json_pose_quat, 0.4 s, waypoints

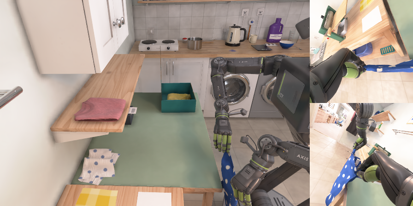R 376 138 955, 0 51 -86, 18 85 50, 0, tips 15 40 124, 21 51 126, 4 48 125, -13 46 122, -28 49 109. L 377 370 942, -13 14 -98, -91 -41 6, 0, tips 16 -43 124, 22 -53 127, 5 -43 124, -12 -47 122, -28 -49 110. Base. Camera 648 851 1625, 6 -86 -51, -100 -5 -3
{"right": {"position": [0.376, 0.138, 0.955], "rotation": [0.022, -0.089, -0.961, -0.261], "gripper": 0.000, "thumb": [0.015, 0.040, 0.124], "index": [0.021, 0.051, 0.126], "middle": [0.004, 0.048, 0.125], "ring": [-0.013, 0.046, 0.122], "little": [-0.028, 0.049, 0.109]}, "left": {"position": [0.377, 0.370, 0.942], "rotation": [0.024, -0.834, 0.544, 0.092], "gripper": 0.000, "thumb": [0.016, -0.043, 0.124], "index": [0.022, -0.053, 0.127], "middle": [0.005, -0.043, 0.124], "ring": [-0.012, -0.047, 0.122], "little": [-0.028, -0.049, 0.110]}, "base": [0.000, 0.000, 0.000]}

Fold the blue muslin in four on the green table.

{"right": {"position": [0.404, 0.139, 0.954], "rotation": [0.018, -0.088, -0.961, -0.260], "thumb": [0.021, 0.079, 0.102], "index": [0.019, 0.027, 0.114], "middle": [0.005, 0.038, 0.119], "ring": [-0.013, 0.047, 0.122], "little": [-0.028, 0.050, 0.109]}, "left": {"position": [0.405, 0.371, 0.941], "rotation": [0.028, -0.828, 0.555, 0.081], "thumb": [0.020, -0.080, 0.102], "index": [0.019, -0.028, 0.114], "middle": [0.005, -0.036, 0.119], "little": [-0.028, -0.050, 0.109]}}
